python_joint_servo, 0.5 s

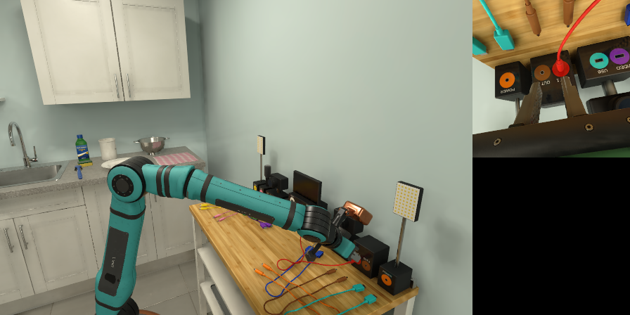R joints 49 11 95 41 40 -60, 677 -570 946, 71 -17 -69, 23 97 0, 29. Camera -49 -910 1482, 60 76 -27, 78 -62 -3
arm.servo_j([0.859, 0.197, 1.660, 0.711, 0.702, -1.041])
arm.gripper.move(0.029)

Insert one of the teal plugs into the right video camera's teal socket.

arm.servo_j([1.009, 0.260, 1.660, 0.923, 0.753, -1.339])
